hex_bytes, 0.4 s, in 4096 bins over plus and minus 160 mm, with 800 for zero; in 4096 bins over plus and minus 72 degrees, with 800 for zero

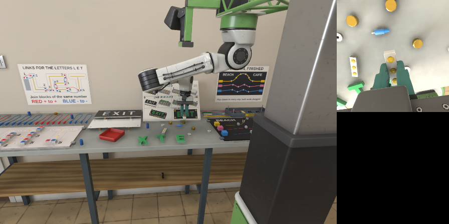R 108 427 1073, 0 100 0, 100 0 3, 17. Base. Camera 537, 1 36 93, 100 -2 0

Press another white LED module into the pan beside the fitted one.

A93C248067F28057E9FFF800800800
